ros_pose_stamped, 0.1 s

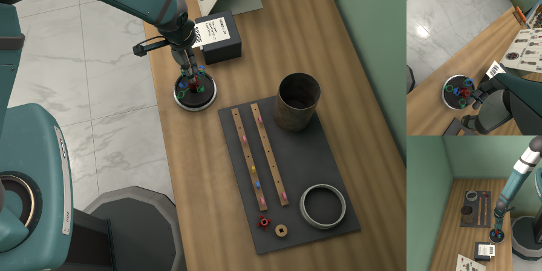R 431 286 159, 11 -50 -86, 10 87 -49, 22, tips 15 28 124, 24 65 126, 7 65 125. Base. Camera 418 -187 945, 1 36 -93, 97 -22 -8
pose: {position: {x: 0.4310, y: 0.2863, z: 0.1589}, orientation: {x: 0.033, y: 0.964, z: -0.257, w: 0.067}}
gripper: {position: 0.0220}
thumb: {thumb_x: 0.0153, thumb_y: 0.0281, thumb_z: 0.1244}
index: {index_x: 0.0243, index_y: 0.0648, index_z: 0.1257}
middle: {middle_x: 0.0065, middle_y: 0.0653, middle_z: 0.1254}
base: {forward: 0.0000, left: 0.0000, turn_left: 0.000}

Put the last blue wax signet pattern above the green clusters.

pose: {position: {x: 0.4408, y: 0.2588, z: 0.1566}, orientation: {x: 0.110, y: 0.963, z: -0.237, w: 0.063}}
thumb: {thumb_x: 0.0154, thumb_y: 0.0281, thumb_z: 0.1244}
index: {index_x: 0.0243, index_y: 0.0649, index_z: 0.1257}
middle: {middle_x: 0.0066, middle_y: 0.0654, middle_z: 0.1254}
base: {forward: -0.0001, left: 0.0000, turn_left: 0.001}
